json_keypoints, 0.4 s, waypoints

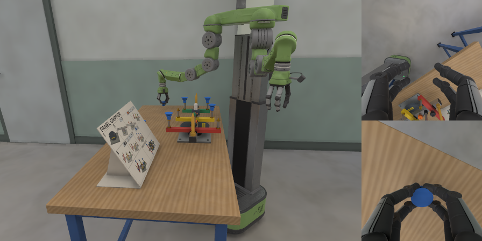R 231 -643 53, 0 -1 -100, -95 32 0, 5, tips 19 -11 145, 18 10 144, -18 12 145, -18 -9 144. L 398 525 302, 0 -1 -100, 99 13 0, 50, tips 18 33 147, 18 -33 147, -18 -33 146, -18 33 147. Base. Camera 1284 1024 572, -56 -76 -33, -80 60 -2
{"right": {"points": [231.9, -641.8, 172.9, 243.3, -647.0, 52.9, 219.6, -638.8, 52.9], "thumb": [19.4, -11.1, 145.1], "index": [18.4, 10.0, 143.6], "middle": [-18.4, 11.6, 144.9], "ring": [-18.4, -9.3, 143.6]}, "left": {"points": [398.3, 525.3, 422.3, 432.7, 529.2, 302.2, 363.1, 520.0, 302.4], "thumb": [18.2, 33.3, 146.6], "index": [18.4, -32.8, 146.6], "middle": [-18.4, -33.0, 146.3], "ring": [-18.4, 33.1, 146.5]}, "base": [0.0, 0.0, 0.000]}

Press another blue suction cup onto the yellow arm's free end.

{"right": {"points": [273.6, -576.8, 234.3, 283.3, -579.7, 114.3, 263.8, -574.9, 114.3], "thumb": [18.4, -5.6, 143.1], "index": [19.4, 4.5, 142.1], "middle": [-17.4, 2.1, 141.4], "ring": [-17.4, -5.0, 142.7]}, "left": {"points": [398.2, 525.9, 422.1, 432.7, 529.7, 302.0, 363.0, 520.5, 302.2], "thumb": [18.6, 33.4, 147.2], "middle": [-18.4, -33.3, 146.3], "ring": [-18.4, 32.6, 147.1]}}
